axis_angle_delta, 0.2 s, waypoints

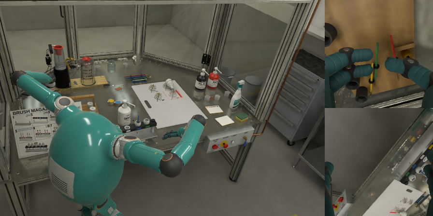R 244 -380 343, 4 41 -91, -20 90 39, 126, tips 0 -75 146, 12 74 147, -12 74 147. L 202 639 105, -14 1 -99, -79 -61 11, 15, tips 0 16 129, 12 -15 131, -12 -15 131. Base. Camera -732 -820 1334, 71 40 -58, 56 -82 11

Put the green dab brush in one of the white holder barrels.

right position: 0.0 0.0 0.0; thumb: 0.0 0.0 0.0; index: 0.0 0.0 0.0; middle: 0.0 0.0 0.0
left position: -0.8 1.3 -0.9; rotation: 0.13 -0.43 -0.89 1.1; gripper: 1.4; thumb: 0.0 0.0 0.0; index: 0.0 0.0 0.0; middle: 0.0 0.0 0.0
base: 0.0 0.0 0.0
